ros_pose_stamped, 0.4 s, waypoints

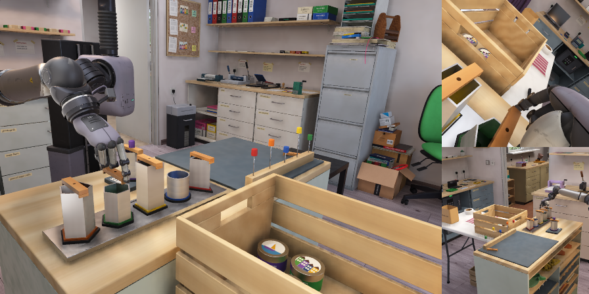R 460 -550 118, 6 14 -99, 91 -42 0, 46, tips 13 -1 105, 13 78 106, 5 37 53, -8 36 47. Base. Camera 810 -1016 340, -28 92 -28, 95 30 5
pose: {position: {x: 0.4597, y: -0.5501, z: 0.1179}, orientation: {x: -0.839, y: -0.538, z: -0.066, w: 0.044}}
gripper: {position: 0.0459}
thumb: {thumb_x: 0.0128, thumb_y: -0.0008, thumb_z: 0.1048}
index: {index_x: 0.0129, index_y: 0.0779, index_z: 0.1061}
middle: {middle_x: 0.0054, middle_y: 0.0375, middle_z: 0.0528}
ring: {ring_x: -0.0084, ring_y: 0.0355, ring_z: 0.0468}
base: {forward: 0.0000, left: 0.0000, turn_left: 0.000}

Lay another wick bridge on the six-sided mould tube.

pose: {position: {x: 0.4595, y: -0.5501, z: 0.1013}, orientation: {x: -0.839, y: -0.538, z: -0.066, w: 0.043}}
gripper: {position: 0.0310}
thumb: {thumb_x: 0.0126, thumb_y: 0.0099, thumb_z: 0.1062}
index: {index_x: 0.0133, index_y: 0.0676, index_z: 0.1069}
middle: {middle_x: 0.0054, middle_y: 0.0375, middle_z: 0.0527}
ring: {ring_x: -0.0084, ring_y: 0.0356, ring_z: 0.0467}
base: {forward: -0.0001, left: -0.0001, turn_left: 0.000}
